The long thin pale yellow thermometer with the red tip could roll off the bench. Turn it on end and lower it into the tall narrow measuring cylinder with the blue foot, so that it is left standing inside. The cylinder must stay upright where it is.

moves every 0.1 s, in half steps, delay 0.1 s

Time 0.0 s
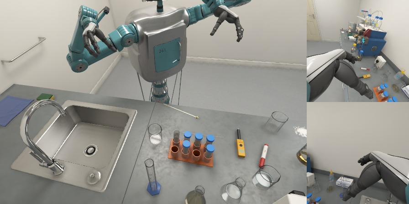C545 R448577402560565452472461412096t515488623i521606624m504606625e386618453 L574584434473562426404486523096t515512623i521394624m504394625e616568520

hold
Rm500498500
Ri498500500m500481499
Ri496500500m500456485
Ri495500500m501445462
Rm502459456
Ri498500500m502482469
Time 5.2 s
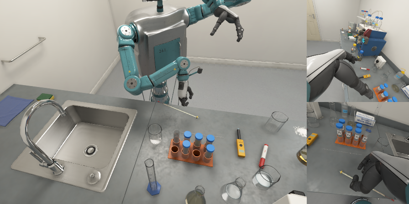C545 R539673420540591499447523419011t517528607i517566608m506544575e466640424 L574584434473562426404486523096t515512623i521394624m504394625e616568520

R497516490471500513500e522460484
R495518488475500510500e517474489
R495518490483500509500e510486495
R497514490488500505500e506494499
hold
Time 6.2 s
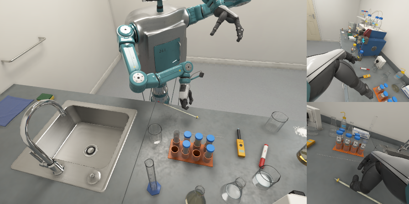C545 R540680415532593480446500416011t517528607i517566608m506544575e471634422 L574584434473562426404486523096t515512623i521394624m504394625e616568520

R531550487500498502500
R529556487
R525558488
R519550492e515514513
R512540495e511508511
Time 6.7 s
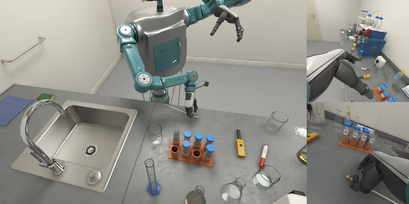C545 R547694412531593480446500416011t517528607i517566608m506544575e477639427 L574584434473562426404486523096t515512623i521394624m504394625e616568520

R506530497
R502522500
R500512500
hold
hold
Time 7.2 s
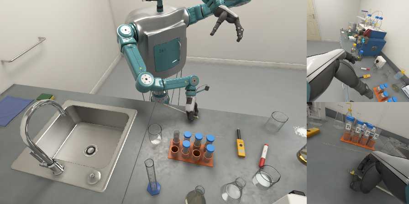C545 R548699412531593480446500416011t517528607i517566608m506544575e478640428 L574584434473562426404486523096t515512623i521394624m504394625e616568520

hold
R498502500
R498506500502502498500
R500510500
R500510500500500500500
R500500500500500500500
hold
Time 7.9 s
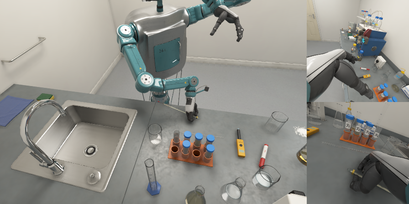C545 R548700412532593480446501416011t517528607i517566608m506544575e478641429 L574584435473562426404486523096t515512623i521394624m504394625e616568520

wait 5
R500502500
R500504500t500503500i500497500
Rt500505500i501495500
hold
Ri501495500
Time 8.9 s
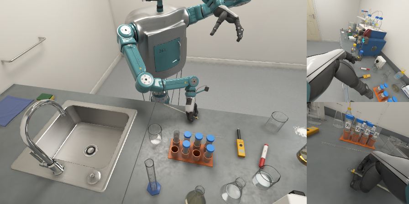C545 R548700412532593480446501416006t518532606i518562608m506544575e478641429 L574584435473562426404486523096t515512623i521394624m504394625e616568520

Ri500495500
Rt500501500i500495500
Rt499502500i500495500
Rt500503500i501495500
Rt500501499i500499499m500500499
Rt501504497i501496497m500500497
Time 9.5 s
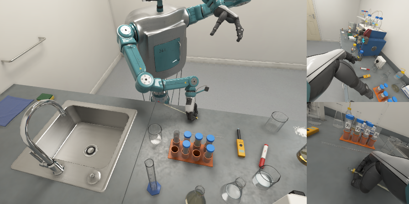C545 R548700412532593480446501416001t518534607i519556608m506544574e478641429 L574584435473562426404486523096t515512623i521394624m504394625e616568520

R500504500t500507496i501494496
Rm500500497
Rt500508497i501492497m500500497
Rm500500497
Rt501508497m500500497
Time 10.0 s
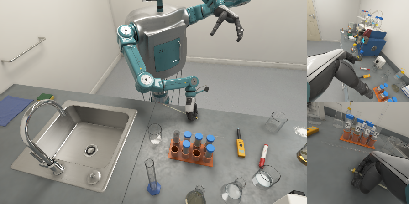C545 R548700412532593480446501416000t518535606i519555607m506544570e478641429 L574584434473562426404486523096t515512623i521394624m504394625e616568520

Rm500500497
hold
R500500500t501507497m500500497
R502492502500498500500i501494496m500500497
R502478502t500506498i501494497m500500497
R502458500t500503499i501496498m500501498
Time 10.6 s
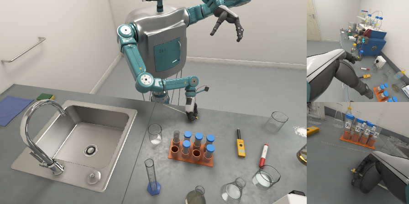C545 R548699412532593480446501416000t518535606i519555608m506544565e477640428 L574584434473562426404486523096t515512623i521394624m504394625e616568520

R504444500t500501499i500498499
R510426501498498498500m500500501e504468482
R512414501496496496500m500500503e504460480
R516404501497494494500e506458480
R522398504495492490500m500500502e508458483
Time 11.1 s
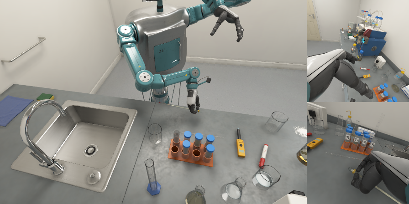C545 R550680412534592479448500415001t518534606i519556608m506544565e478632424 L574584434473562426404486523096t515512623i521394624m504394625e616568520

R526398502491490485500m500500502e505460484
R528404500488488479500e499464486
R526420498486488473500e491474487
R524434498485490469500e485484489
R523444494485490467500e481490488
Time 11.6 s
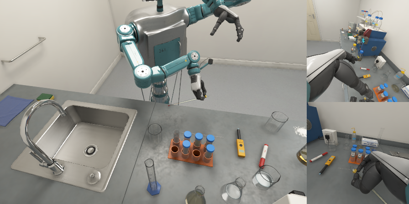C545 R558655412553581475457501410001t518534606i518556608m507544567e477624420 L574584434473562426404486523096t515512623i521394624m504394625e616568520

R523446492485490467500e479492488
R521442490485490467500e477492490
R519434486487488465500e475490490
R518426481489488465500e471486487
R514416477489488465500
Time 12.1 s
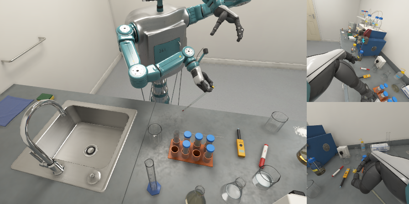C545 R564638410578557473466501406001t518534606i518556608m507544567e471621417 L574584435473562426404486523096t515512623i521394624m504394625e616568520

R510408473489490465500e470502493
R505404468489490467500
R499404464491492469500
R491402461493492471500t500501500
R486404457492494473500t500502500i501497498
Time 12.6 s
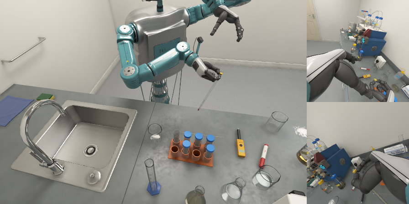C545 R567611401593528476475501403001t518534606i518556608m506544567e462619415 L574584434473562426404486523096t515512623i521394624m504394625e616568520

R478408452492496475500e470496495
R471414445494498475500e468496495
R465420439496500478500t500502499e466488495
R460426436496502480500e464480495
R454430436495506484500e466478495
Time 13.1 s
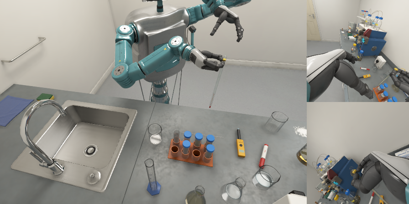C545 R560587387597506478478500402001t518534607i519556608m506544567e454615413 L574584434473562426404486523096t515512623i521394624m504394625e616568520

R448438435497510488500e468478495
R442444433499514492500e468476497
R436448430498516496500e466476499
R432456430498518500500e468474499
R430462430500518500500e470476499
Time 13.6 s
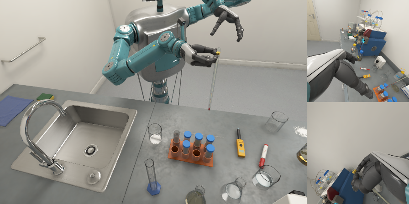C545 R544571368594497467467500406001t518534607i519555608m506544567e444609412 L574584434473562426404486523096t515512623i521394624m504394625e616568520

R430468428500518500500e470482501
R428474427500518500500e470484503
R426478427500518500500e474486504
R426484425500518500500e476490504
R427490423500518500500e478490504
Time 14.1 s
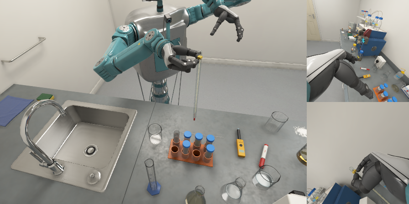C545 R524563348588498452452500412001t518534607i519555608m506544567e437604413 L574584435473562426404486523096t515512623i521394624m504394625e616568520

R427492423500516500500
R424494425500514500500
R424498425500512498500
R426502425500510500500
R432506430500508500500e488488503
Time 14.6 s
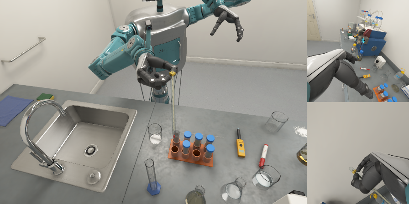C545 R504562327581497441441500419001t518534607i519555608m506544567e433603414 L574584434473562426404486523096t515512623i521394624m504394625e616568520

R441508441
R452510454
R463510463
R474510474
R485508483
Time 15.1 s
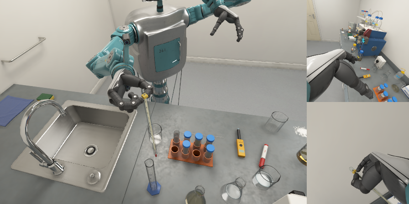C545 R490564313580497440440500420001t518534607i519555608m506544567e431601414 L574584434473562426404486523096t515512623i521394624m504394625e616568520

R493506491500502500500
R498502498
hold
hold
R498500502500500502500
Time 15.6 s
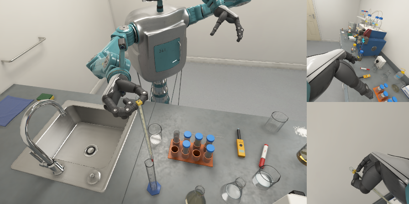C545 R489565312579497439439500421001t518534607i519555608m506544567e432602414 L574584434473562426404486523096t515512623i521394624m504394625e616568520

R495502506500500504500
R497506506499500506500
R502512504499500506500t501503498i500498499
R504520502
R502530500
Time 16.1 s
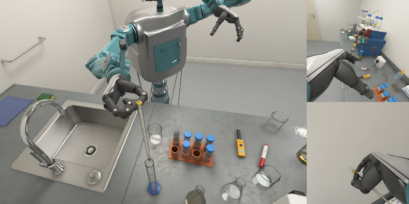C545 R488568313579500439439497421001t518534607i519556608m506544567e430603415 L574584434473562426404486523096t515512623i521394624m504394625e616568520

R500544498
R500556500
R500574500e483532509
R500588500
R500594500
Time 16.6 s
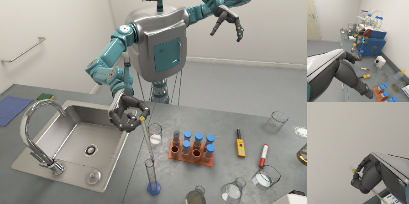C545 R488585313579500439439498421001t519534607i519556608m506544567e427611417 L574584434473562426404486523096t515512623i521394624m504394625e616568520

R500596500
R502596500
R502596500
R500596498e517568518
R500592498e526574520
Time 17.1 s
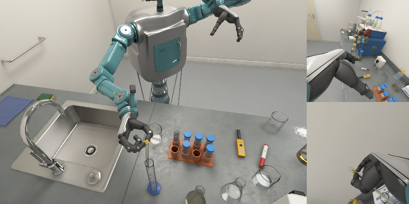C545 R489611313579500439439497421001t519534606i519556608m506544567e428627420 L574584434473562426404486523096t515512623i521394624m504394625e616568520

R500582500502500500500e528566521
R498568500e522548518
R498550500
R500534500
R502520500
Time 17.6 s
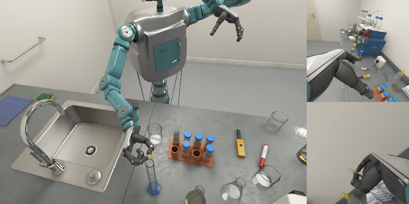C545 R488627313579501439439498421001t519534606i519556608m506544567e433639425 L574584434473562426404486523096t515512623i521394624m504394625e616568520

R502512500
hold
hold
hold
R496500500
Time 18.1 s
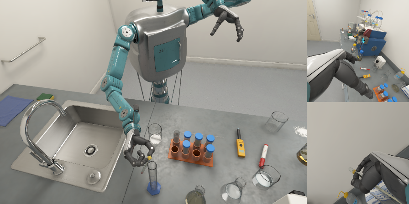C545 R489629313579501439439498421001t519534606i519556608m506544567e434640425 L574584434473562426404486523096t515512623i521394624m504394625e616568520

R494500501
R490498501
R488496501
R488496501
R488496503
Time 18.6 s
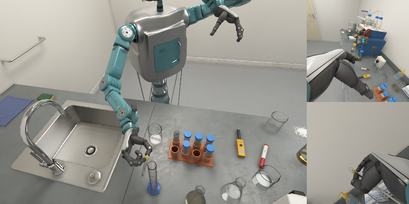C545 R486628313579501439439498421001t519534606i519556608m506544567e431639425 L574584434473562426404486523096t515512623i521394624m504394625e616568520

R490492501
R492486501
R496480502
R498474502
R498464500
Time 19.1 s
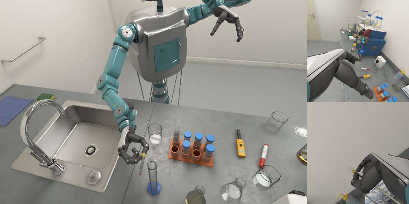C545 R484624314579501439439498421001t519534606i519556608m506544567e429637425 L574584434473562426404486523096t515512623i521394624m504394625e616568520

R496454500
R496440502
R496430502
R496416504
R494406503
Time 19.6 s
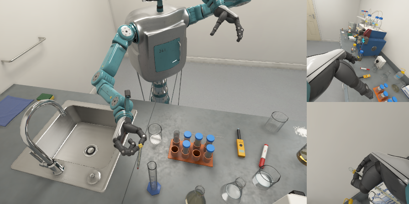C545 R483607314579501439439498421001t519534606i519556608m506544567e425628422 L574584434473562426404486523096t515512623i521394624m504394625e616568520

R494398501
R494396501
R494396501
R494398501e505444486
R496406502e509446487
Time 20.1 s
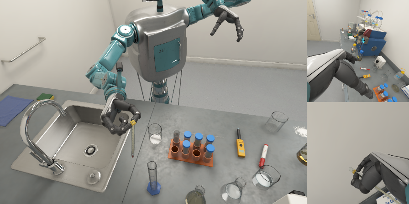C545 R482579314579501439439498421001t519534606i519556608m506544567e425613418 L574584434473562426404486523096t515512623i521394624m504394625e616568520

R498420502
R502440500
R502458498
R506474499
R508484499498500500500
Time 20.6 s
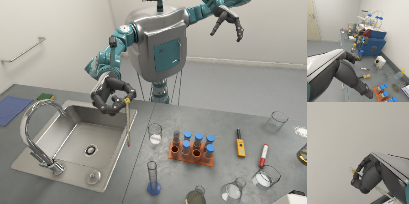C545 R482564314579501439439498421001t519534606i519556608m506544567e428605415 L574584434473562426404486523096t515512623i521394624m504394625e616568520

R510492499
R512496497t499502499
R514498497
R514502497
R514504497
